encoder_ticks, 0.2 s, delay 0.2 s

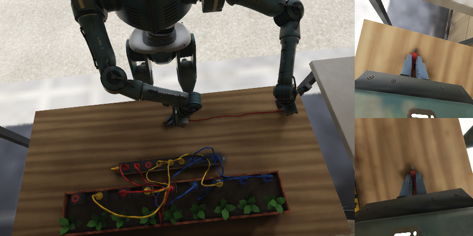R joints 66 -10 -106 65 68 -101 -7, 379 17 835, -1 -51 -86, -100 1 0, 12. L joints 16 69 -40 89 39 -78 -67, 368 577 835, -1 51 -86, 100 2 0, 12. Torso joints 472. Base. Camera 752 59 1729, -40 -1 -92, 8 100 -4
2798,1929,845,2792,2826,898,1969,12,2233,2836,1588,3056,2489,1161,1289,12,472,0,0,2048

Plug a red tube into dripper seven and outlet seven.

2801,1932,846,2795,2826,898,1970,0,2232,2838,1588,3060,2491,1158,1290,0,471,0,0,2048
